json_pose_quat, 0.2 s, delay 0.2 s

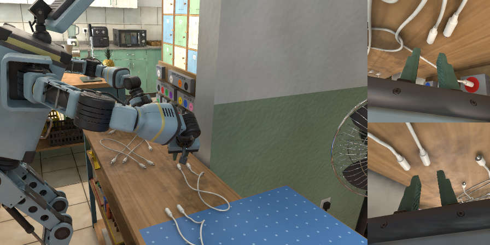R 522 -432 54, 14 56 -81, -97 24 0, 28. L 564 30 54, 25 -52 -82, 90 43 0, 28. Base. Camera 72 -1336 568, 43 84 -35, 89 -45 3
{"right": {"position": [0.522, -0.432, 0.054], "rotation": [0.240, -0.585, 0.752, 0.188], "gripper": 0.028}, "left": {"position": [0.564, 0.030, 0.054], "rotation": [0.254, 0.507, 0.808, -0.162], "gripper": 0.028}, "base": [0.000, 0.000, 0.000]}

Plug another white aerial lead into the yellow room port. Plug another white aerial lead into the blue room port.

{"right": {"position": [0.521, -0.434, 0.051], "rotation": [0.238, -0.587, 0.751, 0.186]}, "left": {"position": [0.564, 0.030, 0.051], "rotation": [0.255, 0.506, 0.808, -0.162]}}
